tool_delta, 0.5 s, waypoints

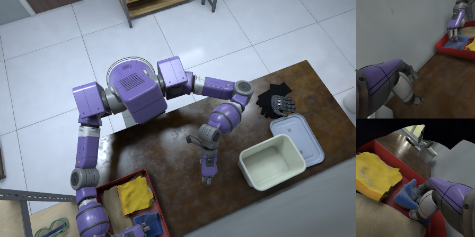R -179 1161 -104, 10 99 -2, 92 -9 37, 27, tips 15 26 125, 23 68 126, 6 68 126, -10 40 66. L 115 1057 138, 1 99 -10, -8 11 99, 44, tips 15 -17 124, 24 -76 125, 7 -76 125, -10 -40 66. Base. Camera 1200, 0 94 35, 100 0 0

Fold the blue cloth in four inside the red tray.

R499482478507500500503t500498500i500501500m500502500r500500500 L500500500500500500501t500500500i500500500m500500500r500500500 B500500500
